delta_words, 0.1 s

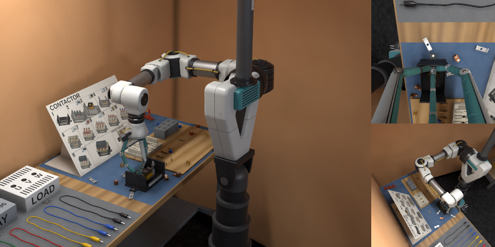R -159 996 1722, 0 100 -1, -50 1 86, 16, tips 0 -14 198, 11 8 199, -14 7 200. Base. Camera 1886, 1 42 91, 100 -2 0

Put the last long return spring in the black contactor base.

R up 14 away 8 tipaway 0 open 13t500491502i507504501m497502500
